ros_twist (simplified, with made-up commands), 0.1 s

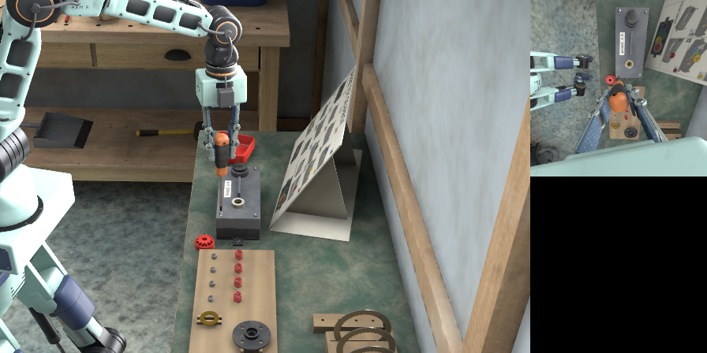R 447 197 247, -1 0 -100, 88 48 -1, 32. Base. Camera 799 -1054 1051, -16 81 -56, 98 22 3

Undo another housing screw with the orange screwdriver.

twist: {linear: {x: -0.011, y: -0.008, z: 0.001}, angular: {x: 0.04, y: -0.02, z: -2.12}}
gripper: {position: 0.000}
cmd_vel: {linear: {x: 0.000, y: 0.000}, angular: {z: 0.00}}
